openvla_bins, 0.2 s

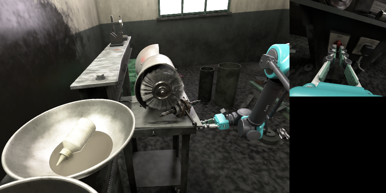R 289 165 953, -97 21 15, 3 -47 88, 10. Camera 1206, -7 -89 -46

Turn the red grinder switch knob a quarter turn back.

128 128 128 128 128 128 73
